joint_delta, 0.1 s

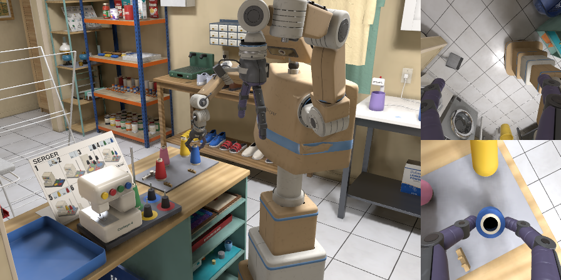R joints 80 80 -118 98 -55 -32 -82, 261 -621 101, 7 -42 -91, -98 -18 0, 33, tips 0 -26 145, 0 24 146. L joints 168 14 146 69 56 95 -70, 328 460 614, 0 0 -100, 0 -100 0, 126, tips 0 75 146, 0 -74 147. Torso joints 604. Base. Camera 609 1259 906, -21 -91 -37, -97 23 -2

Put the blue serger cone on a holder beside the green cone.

R521506515531460492504485t500531486i500457477 B500500500
